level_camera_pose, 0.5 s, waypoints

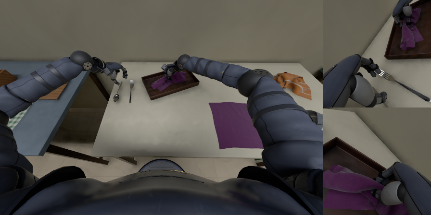R 41 526 581, -11 99 -1, -38 -4 92, 0, tips 16 43 123, 24 54 126, 5 53 124, -10 43 56, -22 42 51. L -234 439 473, 4 100 8, -49 9 -87, 44, tips 15 -18 124, 23 -76 125, 6 -76 125, -10 -40 66, -22 -39 59. Base. Head 0 57. Camera 1402, 0 84 54, 100 0 0
R510632395489599499462496592000t500500500i500500500m500500500r500500500l500500500 L441610368504600508451509413044t500500500i500500500m500500500r500500500l500500500 B500500500 E500500

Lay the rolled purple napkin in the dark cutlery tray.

R509633400498600503462496592000t502521490i497487494m500491495l501500501 L441610368504600507451508413043 B499500500
